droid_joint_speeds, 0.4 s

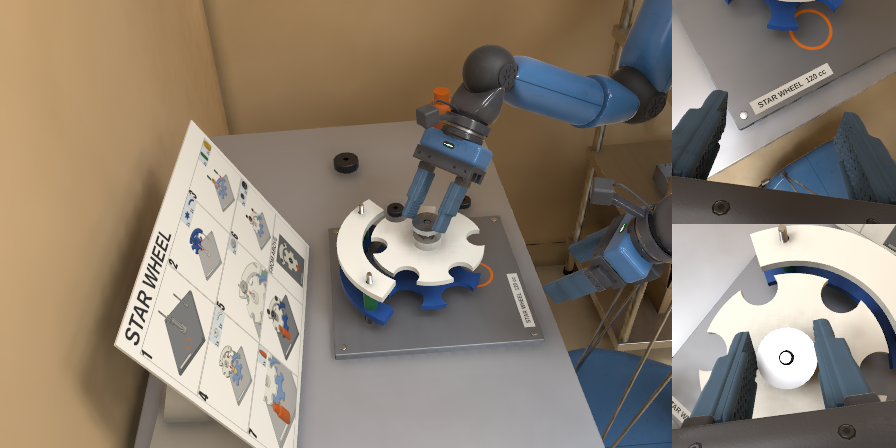R joints -21 6 113 15 -82 159, 528 22 990, 45 45 -77, 71 -70 0, 43. L joints 2 -31 141 25 -78 141, 350 132 967, 50 -40 -77, -62 -78 0, 80. Torso joints 732. Base. Camera 656 755 1611, 0 -76 -65, -100 5 -7

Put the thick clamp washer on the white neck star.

[0.00, -0.03, -0.06, 0.00, 0.08, -0.02, 0.65, 0.00, 0.00, 0.00, 0.00, 0.00, 0.00, 0.15, 0.000, 0.000, 0.000, 0.000]
